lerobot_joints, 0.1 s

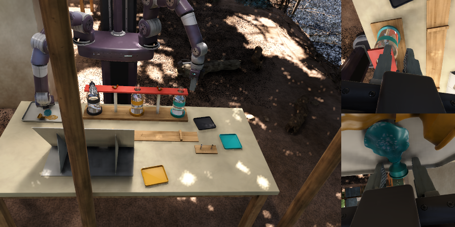R joints 28 67 41 64 -40 48 -8, 236 -404 23, -64 -20 -74, 29 -96 0, 46. L joints 43 4 61 79 0 37 26, 324 433 249, 1 0 -100, 94 -35 1, 24. Torso joints 788. Base. Camera 1590 124 1071, -77 12 -62, 8 99 10
{"right_j1.pos": 28.3, "right_j2.pos": 67.0, "right_j3.pos": 40.7, "right_j4.pos": 64.0, "right_j5.pos": -39.9, "right_j6.pos": 48.2, "right_j7.pos": -7.8, "right_grip.pos": 49, "left_j1.pos": 43.1, "left_j2.pos": 3.5, "left_j3.pos": 60.5, "left_j4.pos": 79.0, "left_j5.pos": 0.5, "left_j6.pos": 36.7, "left_j7.pos": 26.3, "left_grip.pos": 25, "t1.pos": 788.0, "forward.pos": 0.0, "left.pos": 0.0, "turn_left.pos": 0.0}

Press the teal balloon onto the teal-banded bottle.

{"right_j1.pos": 28.3, "right_j2.pos": 66.8, "right_j3.pos": 40.7, "right_j4.pos": 64.1, "right_j5.pos": -39.8, "right_j6.pos": 48.2, "right_j7.pos": -7.7, "right_grip.pos": 49, "left_j1.pos": 43.1, "left_j2.pos": 3.5, "left_j3.pos": 60.5, "left_j4.pos": 79.0, "left_j5.pos": 0.5, "left_j6.pos": 36.7, "left_j7.pos": 26.3, "left_grip.pos": 25, "t1.pos": 788.0, "forward.pos": 0.1, "left.pos": -0.1, "turn_left.pos": 0.0}
